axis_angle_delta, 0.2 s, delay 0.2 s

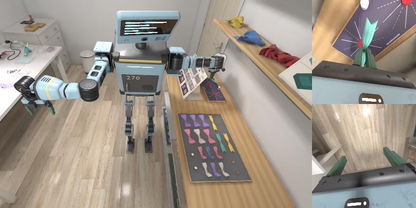R 375 -580 227, 0 0 -100, 0 100 0, 110. L -257 725 95, 1 0 -100, 49 -87 1, 11. Base. Camera 1056 5 969, -72 10 -69, 6 100 8

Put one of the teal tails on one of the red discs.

right position: 0.0 0.0 0.0; rotation: -0.78 0.63 -0.07 0.1
left position: -0.8 -0.1 -1.8; rotation: 0.72 0.38 0.58 0.7; gripper: 0.0
base: 0.0 0.0 0.0
